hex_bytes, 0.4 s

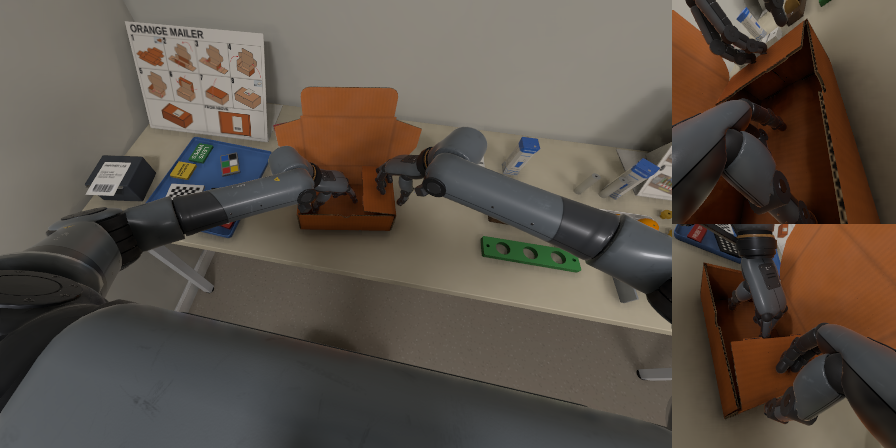R 143 569 417, -1 100 -8, -67 5 74, 42, tips 17 20 125, 26 71 124, 6 86 124, -16 84 121. L -2 657 450, 0 100 6, -93 3 -37, 72, tips 17 15 120, 29 -103 124, 6 -44 75, -13 -40 67. Base. Camera 672, 0 87 50, 100 0 0

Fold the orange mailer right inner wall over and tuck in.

7BD82F7DF8C07044E26F67F47137FF80B8C680D8007F480A806800800800800800800800800686800800800800800800800800800800800800800800800
